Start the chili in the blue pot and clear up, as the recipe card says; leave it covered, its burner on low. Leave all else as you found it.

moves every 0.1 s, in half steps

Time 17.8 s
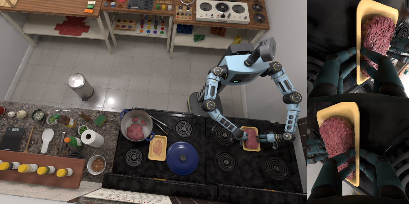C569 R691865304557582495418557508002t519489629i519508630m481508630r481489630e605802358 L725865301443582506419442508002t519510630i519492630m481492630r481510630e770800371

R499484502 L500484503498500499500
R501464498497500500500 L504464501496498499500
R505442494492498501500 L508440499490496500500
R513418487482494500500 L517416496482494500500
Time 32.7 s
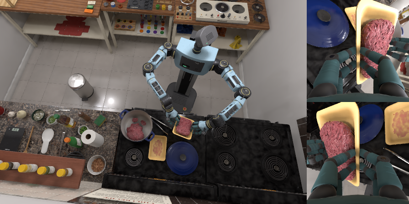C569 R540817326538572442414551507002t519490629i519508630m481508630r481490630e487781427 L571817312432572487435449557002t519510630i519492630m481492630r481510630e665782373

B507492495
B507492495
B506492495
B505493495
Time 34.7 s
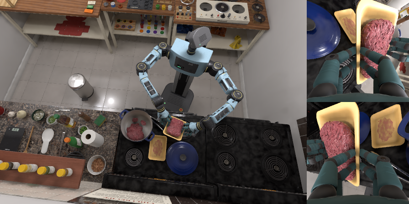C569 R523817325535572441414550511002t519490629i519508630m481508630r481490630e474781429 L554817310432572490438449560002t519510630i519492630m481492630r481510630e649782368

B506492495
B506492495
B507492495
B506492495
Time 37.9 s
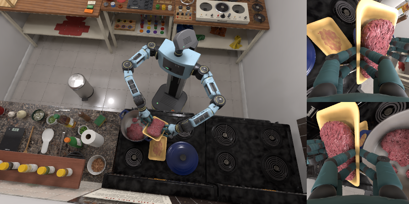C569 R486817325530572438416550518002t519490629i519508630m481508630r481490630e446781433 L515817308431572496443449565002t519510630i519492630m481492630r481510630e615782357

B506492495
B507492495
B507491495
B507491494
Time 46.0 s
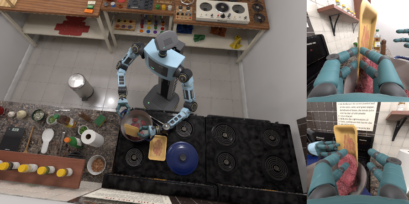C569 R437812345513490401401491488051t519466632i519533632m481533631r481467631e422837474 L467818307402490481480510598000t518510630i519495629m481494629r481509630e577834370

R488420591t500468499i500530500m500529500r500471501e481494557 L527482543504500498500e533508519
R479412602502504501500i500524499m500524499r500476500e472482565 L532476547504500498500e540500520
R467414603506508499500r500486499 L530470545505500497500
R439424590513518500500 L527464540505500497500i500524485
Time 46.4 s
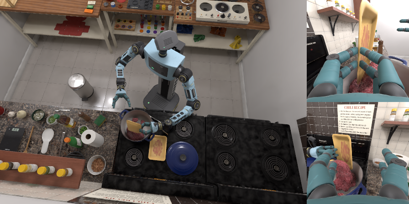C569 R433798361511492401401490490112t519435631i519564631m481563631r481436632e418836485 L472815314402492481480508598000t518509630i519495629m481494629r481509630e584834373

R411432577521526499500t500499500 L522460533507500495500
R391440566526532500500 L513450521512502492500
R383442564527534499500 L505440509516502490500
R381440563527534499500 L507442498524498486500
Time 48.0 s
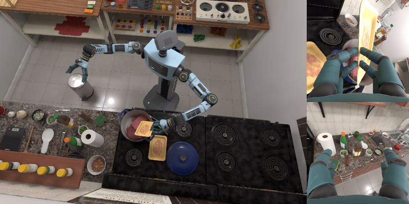C569 R353760403449545427414481548112t519434631i519566631m481566631r481434631e397793490 L495807312413545479454443568000t518509630i519495629m481494629r481509630e606794365

R428466531514518501500
R458480520
hold
hold
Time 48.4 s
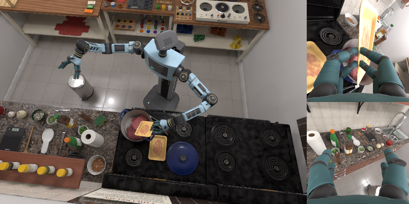C569 R344756407444550434418478553112t519434631i519566631m481566631r481434631e397788486 L494807312414546479454443568000t518509630i519495629m481494629r481509630e606794365

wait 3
Li500523486
L502500501
hold
hold
B499501500
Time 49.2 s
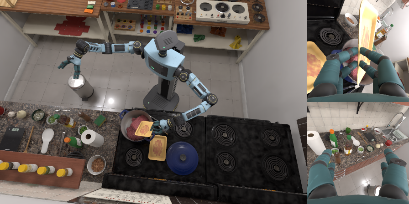C569 R343756407443550434418478553112t519434631i519566631m481566631r481434631e397788486 L494807312414545479454443568000t518509630i519495629m481494629r481509630e606795365

B495506500
B488513500
B481521500
B475528500
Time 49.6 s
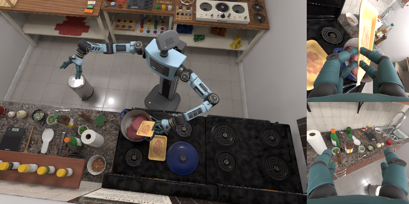C569 R348757408444550434418478553112t519434631i519566631m481566631r481434631e403788487 L499807313414546479453444568000t518509630i519495629m481494629r481509630e612794366

B469534500
L508500499 B464540500
B460544500
B457548500
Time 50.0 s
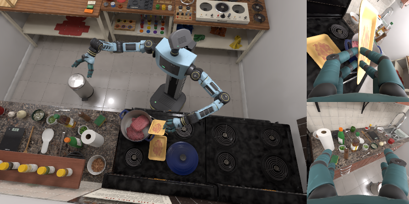C569 R370756410443550434418478553112t519434631i519566631m481566631r481434631e424788489 L522807315414546479453444568000t518509630i519495629m481494629r481509630e633794368

B455551501
B453553501
B451554500
B451554500
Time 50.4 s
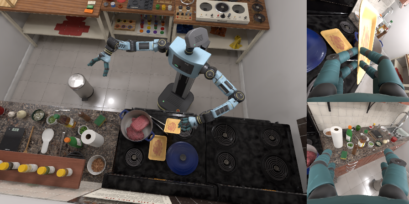C569 R400756412443550434418478553112t519434631i519566631m481566631r481434631e453788492 L551807317414546479453443568000t518509630i519495629m481494629r481509630e662794371

B452554500
B454552500
B456549500
B460544500
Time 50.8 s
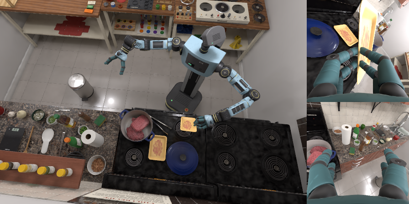C569 R425755415443549434418477553112t519434631i519566631m481566631r481434631e482788494 L577807320413545479454443568000t518509630i519495629m481494629r481509630e690795374

B464539500
B469534500
B475529500
B481522500
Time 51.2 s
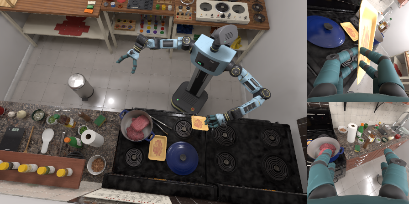C569 R449755418443549434418477553112t519434631i519566631m481566631r481434631e501788496 L600807323413545479454443568000t518509630i519495629m481494629r481509630e710795376

B487514500
B493507501
hold
hold
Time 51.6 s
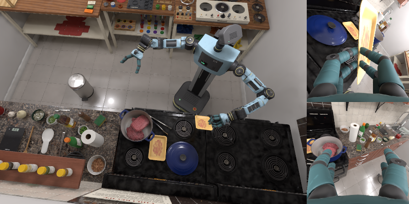C569 R454756418443549434418477553112t519434631i519566631m481566631r481434631e507788497 L605807323413545479453443568000t518509630i519495629m481494629r481509630e715795376

hold
hold
hold
hold
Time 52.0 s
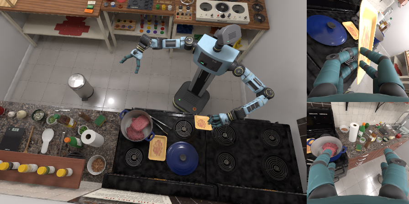C569 R453756418444550434418478553112t519434631i519566631m481566631r481434631e506788497 L604807323414546479453444568000t518509630i519495629m481494629r481509630e716794377

hold
hold
R501506521498510499500 L511520499511496496500
R503512544495524496500 L524544496523494491500
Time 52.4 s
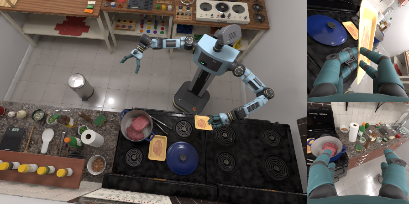C569 R453756418443550435419478554112t519434631i519566631m481566631r481434631e506788497 L605808323414546479453443567000t518509630i519495629m481494629r481509630e716795377

R506524575494542492500 L542578490541488485500t500481489i500522487m500525485r500472481
R507532596490556490500 L554604488552486481500
R505538610489564488500 L562620484560482477500
R503540613489568488500 L564626482564482475500
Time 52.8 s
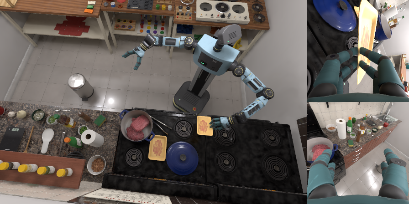C569 R453761433429550451437485576112t519434631i519566631m481566631r481434631e508790509 L613824321420559487442432546000t518509629i519495629m481494629r481509630e716796377

R501540615490568487500 L562628481564482475500
R501540615490570487500 L558626483560482474500
R501540615489570485500 L544622487546484473500
R503538613489568485500 L529612493530488470500
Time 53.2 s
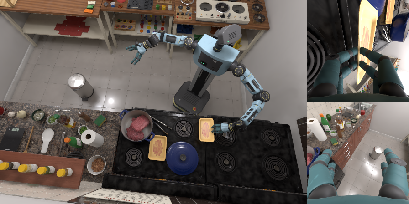C569 R453768453418553479472494596112t519434631i519566631m481566631r481434631e511788522 L623846318431572504429431514000t518509629i519495629m481494629r481509630e711803374

R502534598492558488500 L514594499513494469500
R501526578495544491500 L504572501503498471500
R502516548497528495500 L499550502498500475500
R501508524 L499536502497500479500t500486493i500518490m500519489r500478487
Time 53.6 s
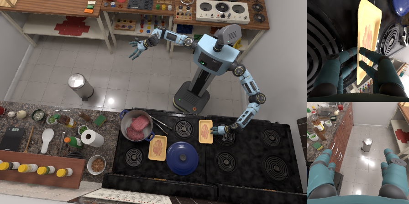C569 R453773467418557500500500600112t519434631i519566631m481566631r481434631e514785528 L625861317443582507418443508000t518508629i519494630m481493630r481508630e705807372

L499520502497500485500t500496499i500507497m500507497r500492497
L502510501t500502500i500500499m500500499r500502500
L502502501t500504501i500499499m500499499r500504501
Lt500506501i500497499m500497499r500506501
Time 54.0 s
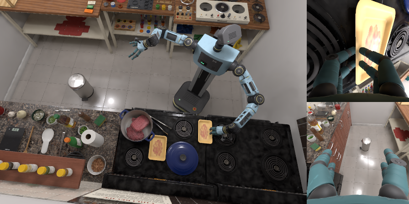C569 R453773468418557501502500600112t519434631i519566631m481566631r481434631e514785528 L625864317449586506415449509004t518510629i519491631m481490631r481510630e703808371

Lt500514502i500487500m500487500r500514501
Lt500514501i500485500m500486500r500515500
Lt500507501i500489501m500490501r500509501
Lr500503500
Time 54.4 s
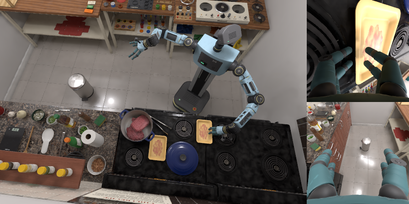C569 R453773468418557501502500600112t519434631i519566631m481566631r481434631e514785528 L625863317449586506415449509029t518524631i519479630m481478630r481524631e703808371

hold
hold
L502498501
L502494501i500497501
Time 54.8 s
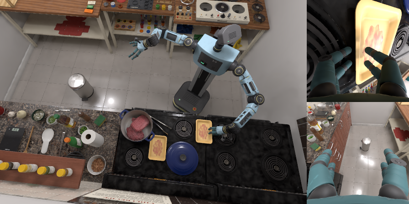C569 R453773468418557501502500600112t519434631i519566631m481566631r481434631e514785528 L625863317449586505415449509028t518523631i519478631m481478631r481524631e703808371

L502492501m500499500
L502490501
L502490501i500499500
L503486503t500505500i500496500m500495500r500505500
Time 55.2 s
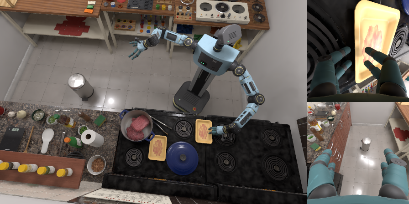C569 R453773468418557501502500600112t519434631i519566631m481566631r481434631e514785528 L625862317449586505415449509031t518523631i519476631m481477631r481524631e704807371

L514468501
L527444499t500505500i500496500m500495500r500505500
L533410498t500515500i500485500m500485500r500515500
L528390500t500525500i500474500m500474500r500525500
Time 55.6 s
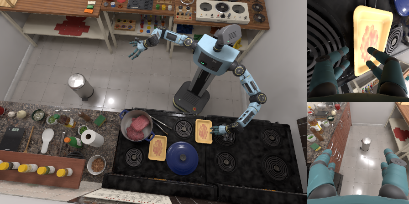C569 R453773468418557501502500600112t519434631i519566631m481566631r481434631e514785528 L628854317449586505415449509045t518531631i519470632m481470631r481530631e707804372

L518388500t500534500i500465500m500465500r500534500
L512408502t500523500i500473499m500474500r500526500
L506442502t500515499i500483498m500483499r500517499
hold
